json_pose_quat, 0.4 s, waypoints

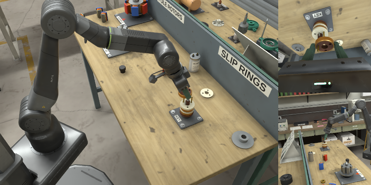R 422 -490 153, 28 -28 -92, 71 70 1, 56. Camera -311 -716 903, 60 37 -71, 48 -88 -4
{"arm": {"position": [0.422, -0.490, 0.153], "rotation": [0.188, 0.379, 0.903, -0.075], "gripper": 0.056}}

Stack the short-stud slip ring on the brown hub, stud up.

{"arm": {"position": [0.419, -0.507, 0.154], "rotation": [0.192, 0.351, 0.914, -0.074], "gripper": 0.049}}
